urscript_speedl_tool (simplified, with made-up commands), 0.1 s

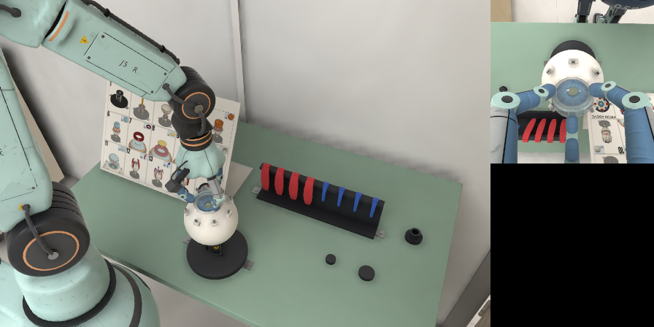R -116 635 563, 1 100 -1, -55 1 84, 50, tips 0 -33 146, 29 16 146, -29 16 146. Base. Camera 1646, -4 70 72, 100 6 0

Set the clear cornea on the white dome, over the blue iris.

speedl(in_tool([-0.002, -0.003, 0.016, 0.00, 0.00, 0.00]), a=5)
rq_move(191)
set_thumb([0.000, 0.000, 0.000])
set_index([0.000, 0.000, 0.000])
set_middle([0.000, 0.000, 0.000])
set_base([0.000, 0.000, 0.00])
